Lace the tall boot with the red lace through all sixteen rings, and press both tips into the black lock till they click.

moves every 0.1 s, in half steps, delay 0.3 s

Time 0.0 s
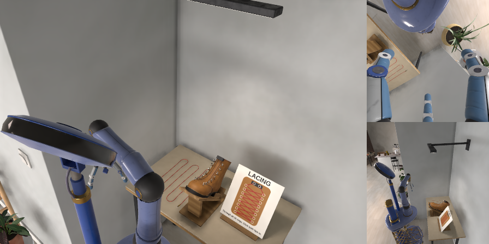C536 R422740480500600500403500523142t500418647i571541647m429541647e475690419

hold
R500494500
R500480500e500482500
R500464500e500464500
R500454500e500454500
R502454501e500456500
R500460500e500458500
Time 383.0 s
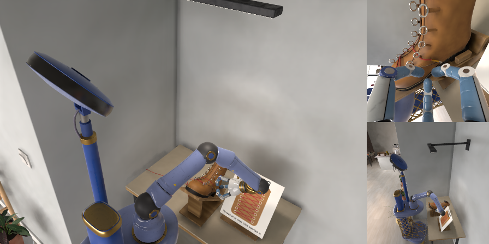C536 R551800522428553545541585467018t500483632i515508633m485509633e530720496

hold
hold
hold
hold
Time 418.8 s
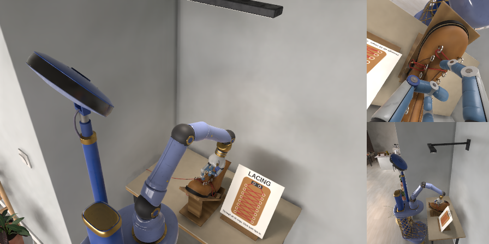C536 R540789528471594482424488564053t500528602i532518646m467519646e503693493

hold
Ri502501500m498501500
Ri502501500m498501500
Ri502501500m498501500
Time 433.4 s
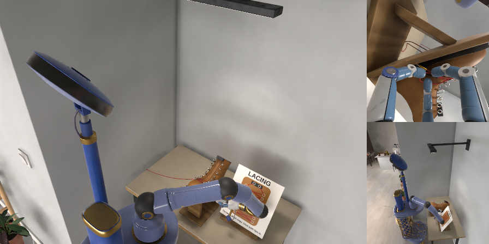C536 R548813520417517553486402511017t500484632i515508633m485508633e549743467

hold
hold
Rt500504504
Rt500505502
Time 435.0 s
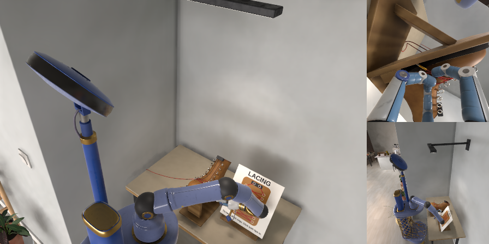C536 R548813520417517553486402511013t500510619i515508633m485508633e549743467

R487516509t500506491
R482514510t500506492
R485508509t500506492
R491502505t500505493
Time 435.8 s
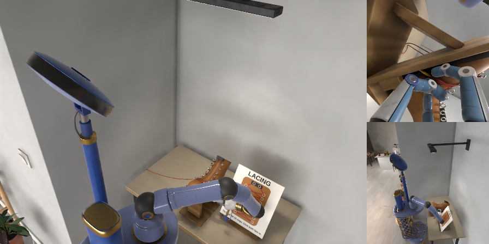C536 R545816522417517553486402511024t500527599i515508633m485508633e549744468

R500500500
R497500501t500499499
hold
R497500503
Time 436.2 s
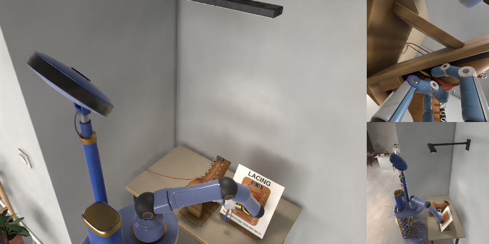C536 R545816523417517553486402511025t500528600i515508633m485508633e549744468

Rt500500498
R495500502t500500499
R495500502
R495500502t500500501
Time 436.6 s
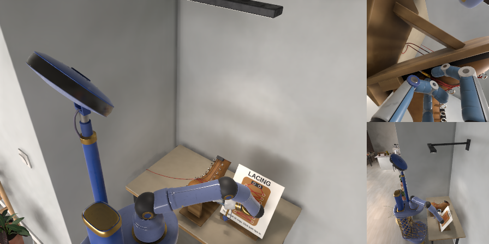C536 R544817523417517553486402511024t500527599i515508633m486508632e549744468

R494500504t500501501
R500500500t500501502
hold
Rt500499498
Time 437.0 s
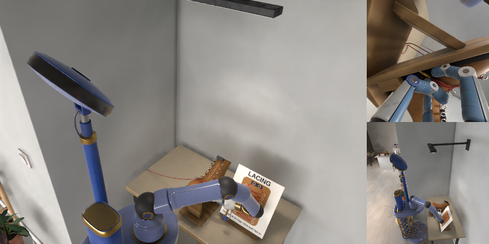C536 R544817523417517553486402511024t500527598i515508633m486507631e549744468

Rt500499499
Rt500499499
Rt500500499
Rt500500499
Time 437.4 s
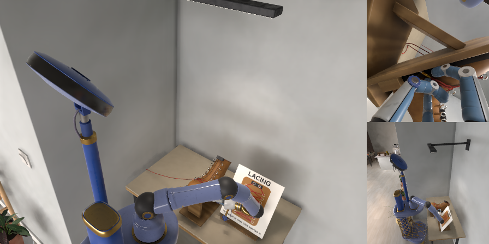C536 R544817523417517553486402511024t500527599i515508633m486508632e549744468

Rt500501500
R497500503t500500501
Rt500500502
R495500502t500500502m499501501
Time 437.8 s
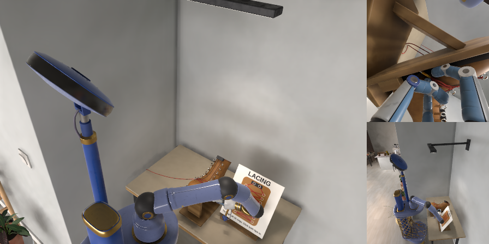C536 R544817523417517553486402511024t500527597i515508633m486508632e549744468

R495500502
Rt500500498
R497500503t500499499
Rt500499499
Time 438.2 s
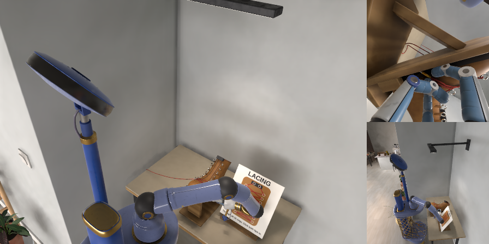C536 R544817523417517553486402511023t500527600i515508633m487507631e549744468

Rt500500499
Rt500500499
hold
R495502502t500500501
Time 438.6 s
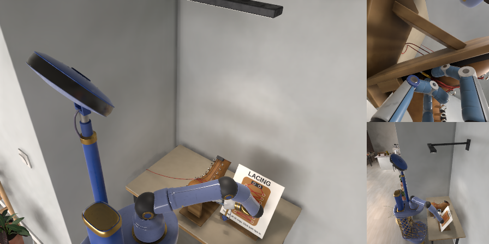C536 R544817523417517553486402511023t500527598i515508633m487507631e549744468

R495504502t500501502
Rt500501502
hold
R497500501t500499498
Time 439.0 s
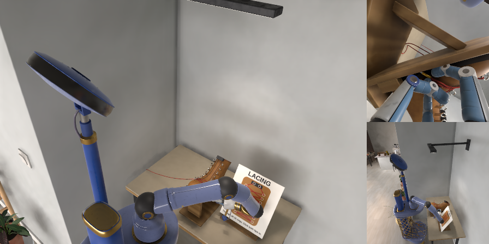C536 R544817523417517553487401511023t500527599i514509633m487507630e549744468

Rt500499499
Rt500499499
Rt500500499
Rt500500499
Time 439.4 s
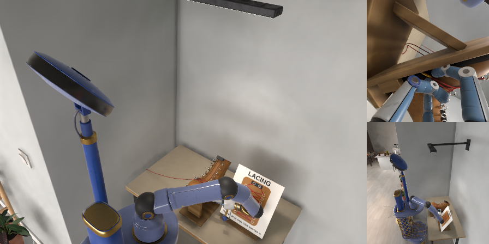C536 R544817523417517553487401511023t500527598i514509633m487507630e549744468

R502498501t500501500
R506496496t500500501
R509496495491502505500t500500502
R511496496482502511500t500500502
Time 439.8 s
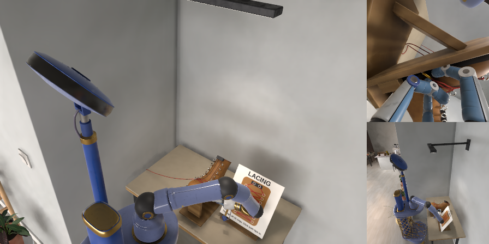C536 R544817523417517553486402511023t500527598i514509633m487507631e549744468

R512496499476500515500
R512496497474500515500t500500498
R510498498479500513500t500499498
R505498498487502509500
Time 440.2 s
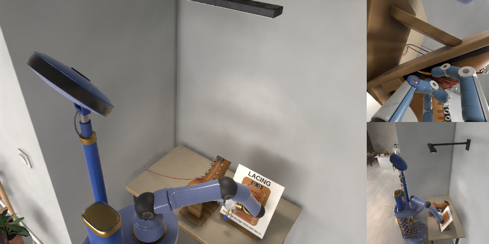C536 R546816522416517552493403522024t500527600i515508633m485508632e549745469

Rt500500499
hold
Rt500501500
Rt500500501
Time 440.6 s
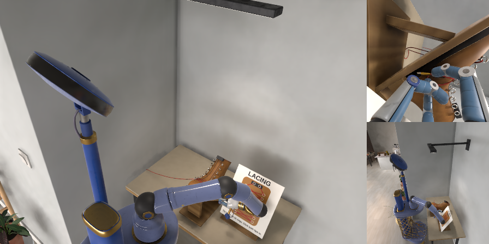C536 R547816522415517550500405532024t500526598i515508633m485508632e549746471

Rt500500502
Rt500501502
Rt500501501
Rt500500498
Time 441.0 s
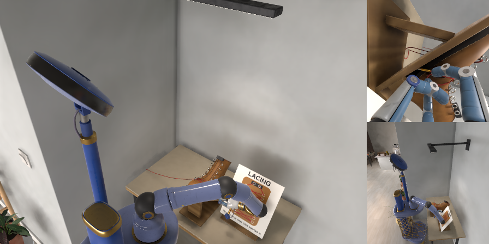C536 R547816522415517551500405532024t500527598i515508633m485508632e549746471

Rt500499499
Rt500499499
hold
hold
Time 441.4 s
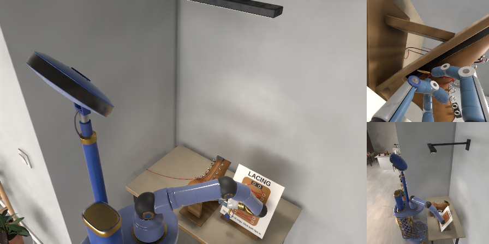C536 R547816522415517551500405532024t500527598i515508633m485508632e549746471

hold
Rt500500501
Rt500501501
Rt500501502
